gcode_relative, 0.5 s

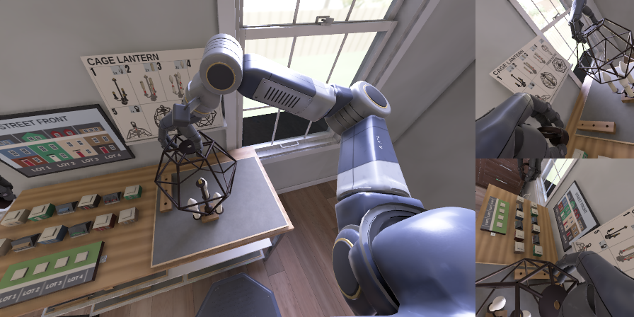R 437 31 414, 0 1 -100, 54 84 1, 65, tips 16 6 124, 24 90 125, 7 83 124, -10 42 56, -22 41 51. L 409 429 394, 22 -26 -94, -60 73 -34, 19, tips 14 -29 124, 24 -64 125, 5 -63 125, -10 -43 56, -22 -41 51. Base. Camera 110 -20 706, 65 -19 -74, -28 -96 0

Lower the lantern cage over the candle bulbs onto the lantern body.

T1 G91 G1 X-0.3 Y0.5 Z-75.8 A0.1 B0.0 C-1.3 S49.8
T2 G91 G1 X0.0 Y0.0 Z0.0 A0.0 B0.0 C0.0 S4.2
